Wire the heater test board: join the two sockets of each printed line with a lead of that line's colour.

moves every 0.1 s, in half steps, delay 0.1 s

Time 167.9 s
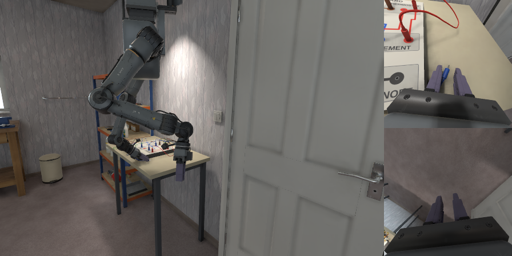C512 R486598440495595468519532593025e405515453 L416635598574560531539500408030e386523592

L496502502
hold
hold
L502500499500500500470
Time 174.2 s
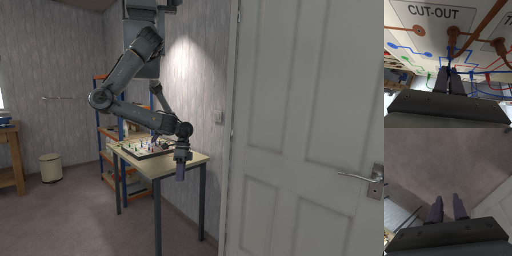C512 R486598440495595468519532593025e405515453 L411620669448578465556500417012e420501673

L501518497
L501518497
L500514500
L501514502
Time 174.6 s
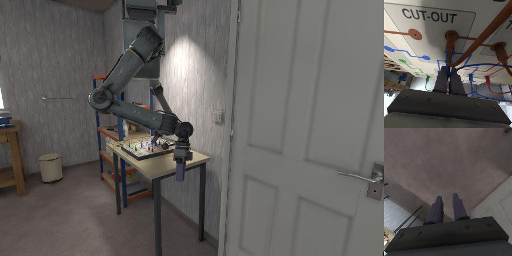C512 R486598440495595468519532593025e405515453 L412623669448578465556500417012e422504671

L499514503
hold
hold
hold
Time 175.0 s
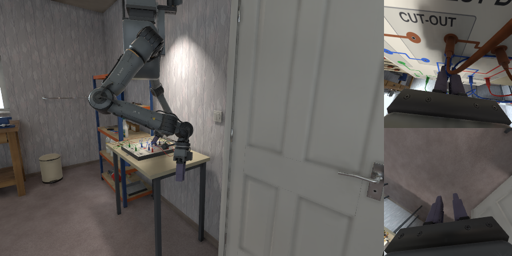C512 R486598440495595468519532593025e405515453 L412625669448578465556500417012e424506669

hold
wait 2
L502512499
L503518497503498497500
L503522497
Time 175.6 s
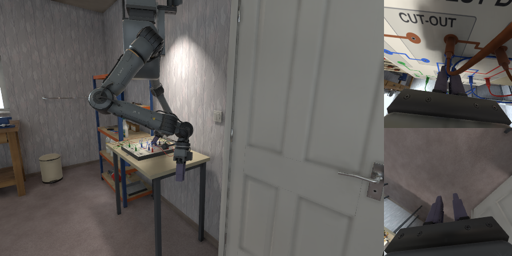C512 R486598440495595468519532593025e405515453 L412625669448578465556500417012e425506669

L503524497
L505522496
L505522496
hold
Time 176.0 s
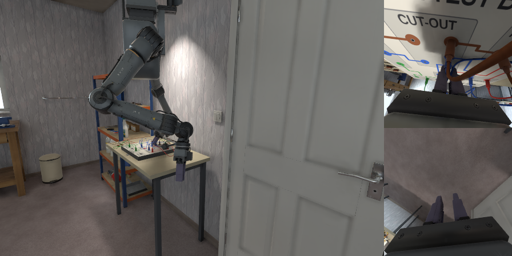C512 R486598441495595468519532593025e405515453 L412626669448578465556500417012e426507668

hold
hold
L500524496506500489500
L499526494509500485500
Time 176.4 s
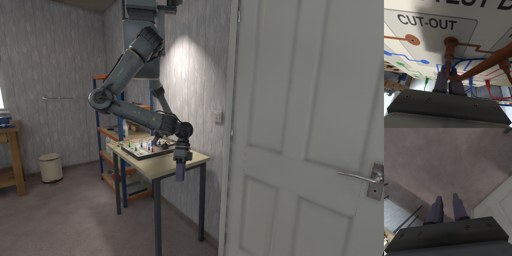C512 R486598441495595468519532593025e405515453 L412626669448577465556500417012e426507668

L500524496502500495500
L503520497494500507500
L502524495491500510500
L505522496493500509500
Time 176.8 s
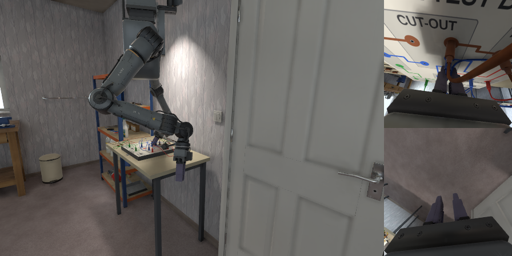C512 R486598441495595468519532593025e405515453 L411627669449579465556500417012e425507668

L503502497500500500500
hold
hold
hold
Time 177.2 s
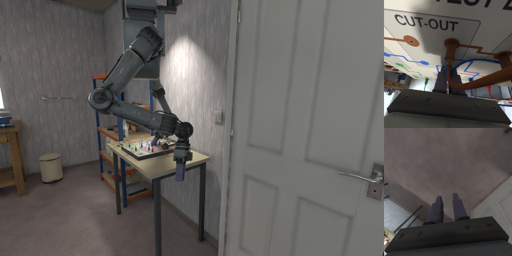C512 R486598440495595468519532593025e405515454 L411627669447577464557500418012e427509666

L504502498
hold
hold
L504500498
hold
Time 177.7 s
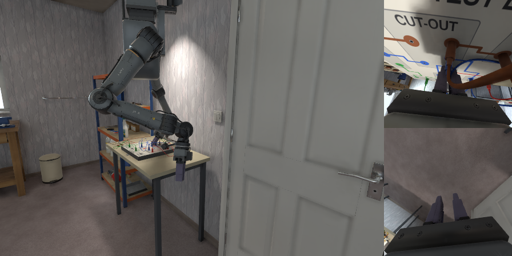C512 R486598441495595468519532593025e405515453 L411627669447577464557500418012e427509666

hold
hold
hold
L504498498499500498514
hold
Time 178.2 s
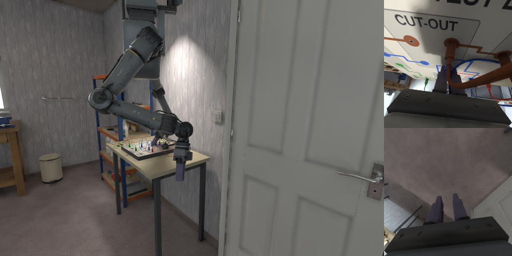C512 R486598440495595468519532593025e405515453 L411627669447577464556500417012e427509666

hold
hold
hold
hold
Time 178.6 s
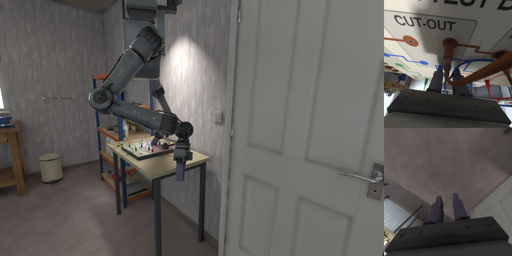C512 R486598440495595468519532593025e405515453 L412627668448577464556499417026e426509667

R518492497497496499500 L507482497495498498500
R553478491494490496500 L523448497485498491500
R581466487490486491500 L531418496477498482500
R594456486487486490500 L530402489469498474500
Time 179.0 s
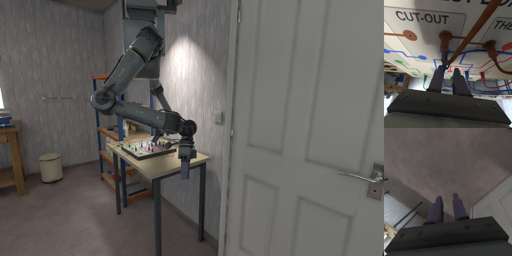C512 R491595439497594466516534593025e408516451 L414621668451577459557493418026e423504671

R595448479485484491500 L522398486463498468500
R597444478485484489500 L518398490460500463500
R595438477483484490500 L509394501460506463500
R590434477481486491500 L500392511465510465500
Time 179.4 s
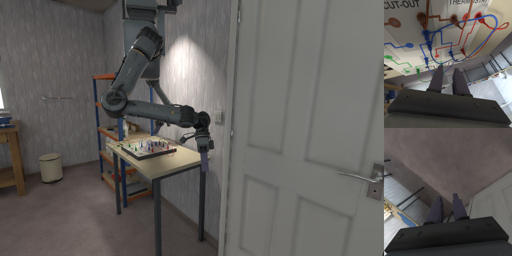C512 R515583435511589455508545589025e422517441 L419597666471572438549456425026e412485682

R588430478480488489500 L492390521470510471500
R583426476480488489500 L480390526475512478500
R579422475480488489500 L472392527480512484500
R576418474479490487500 L464396528483512492500
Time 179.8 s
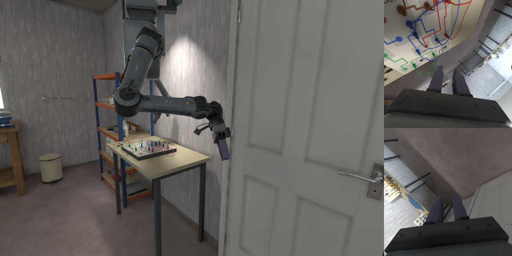C512 R535566429522579443503557582025e437513430 L417572671478564426531433433026e410465688

R572414474477492488500 L457398527488510497500
R569410473477492488500 L452400525492508501500e517412504
R563408473477494488500 L447400525494506507500e519420498
R557404471476494489500 L444404522496504510500e522426495
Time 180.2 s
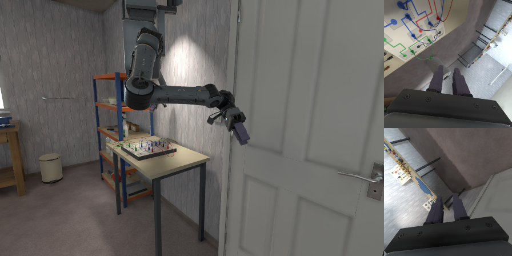C512 R550547423533566433504570571025e451505421 L407550677473558423526428436026e414445690

R553400471475496487500 L440406521498502512500e516430491
R547400473477496486500 L439408520501500513500e517434488
R543398473477498486500 L435410515503498516500e515436485
R538394473475500487500 L430412510505494517500
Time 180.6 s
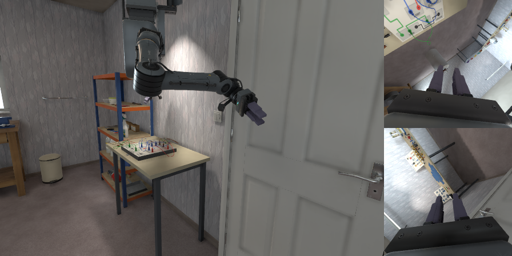C512 R562524417541549423510582557025e462493414 L394529682467556424532430436026e418428688

R532396473475500487500 L435418506507492517500
R525408476479500487500 L442424501507492517500
R515434485485500491500 L458444498505494513500
R506470493 L481476497
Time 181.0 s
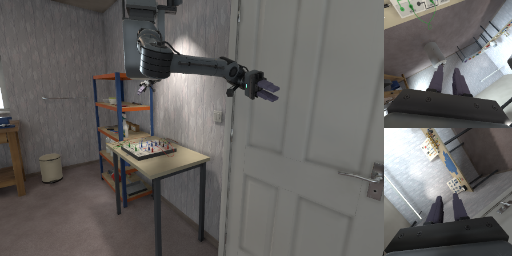C512 R568503412545530416519589542025e469480409 L380511683465556425544439434026e419415684

hold
L500500500
hold
B497499501
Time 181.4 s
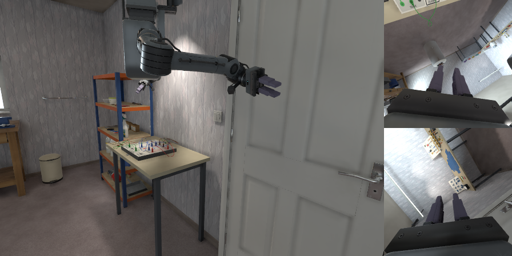C512 R569501411546529416519589541025e470478408 L379509682465555425545439434026e420413683

B489497504
B477495509
B466492514
B456490518
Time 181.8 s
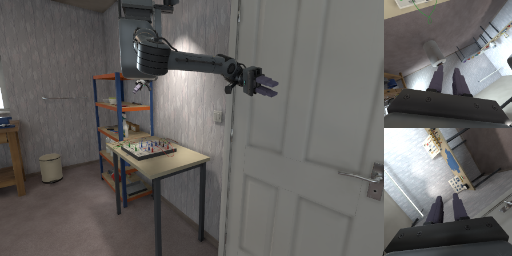C512 R565501411547529417518589541025e467478406 L370510679466555424546439435026e413413681

B449488520
B443487522
B440486524
B439485525
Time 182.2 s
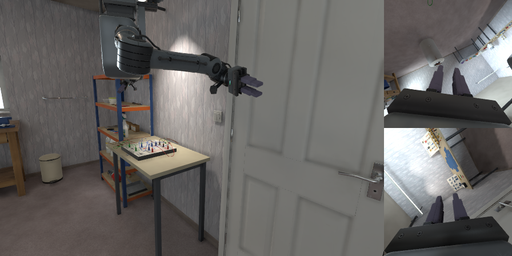C512 R551501410552529420515589542025e455478400 L339510664471555422550439438026e384413670

B441485524
B446487522
B452489519
B461491515
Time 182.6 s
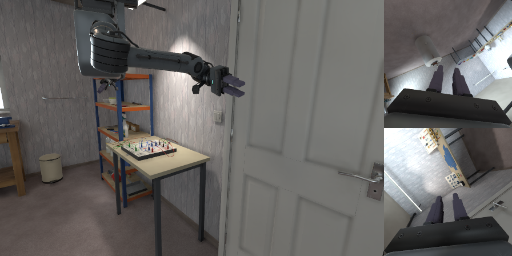C512 R536501408558529424512589543025e441478390 L306510646477555420555439442026e350413655

B471493512
B482495508
B493498503
hold
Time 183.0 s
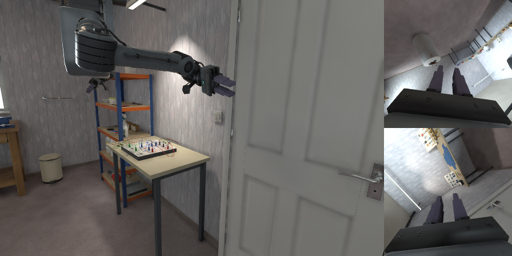C512 R530501407561529426511589544025e434478385 L292510637480555419557439444026e333413646

hold
hold
hold
hold
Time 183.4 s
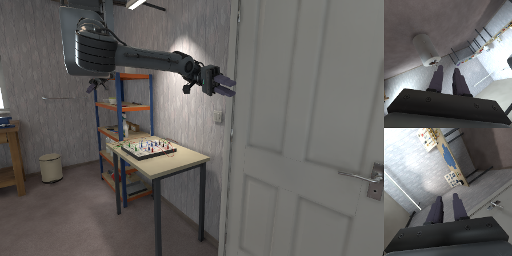C512 R530501407560529426511589544025e434478385 L293510638479555419556439444026e333413646

R500502500 L500502500
R500506500e500506500 L500506500e500506500
R500512500e500514500 L500514500e500514500
R500520500e500522500 L500520500e500520500
R500526500e500528500 L500526500e500526500
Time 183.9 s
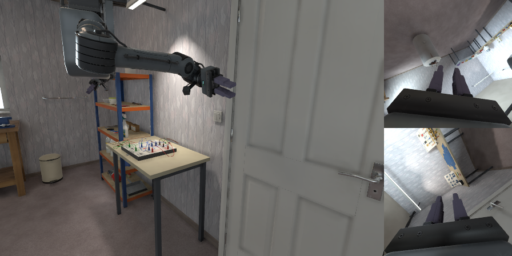C512 R530502407560529426511589544025e434479385 L293511638479555419556439444026e333415646

R500534500e500534500 L500532500e500534500
R500540500e500538500 L500540500e500540500
R500544500e502538500 L500544500e498542500
R500550500e502536500 L500550500e497546503
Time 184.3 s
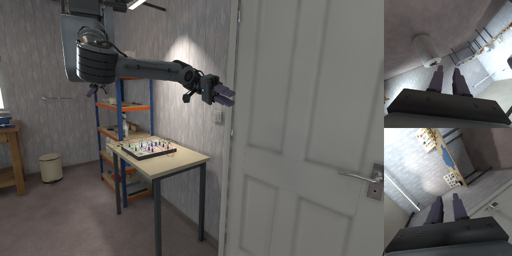C512 R530510407560529426511589544025e434486385 L293519638479555419556439444026e333422646

R500544500e502536500 L500544500e498542500
R500540500e500538500 L500540500e500540500
R500540500e500540500 L500538500e500538500
R500540500e500540500 L500538500e500538500
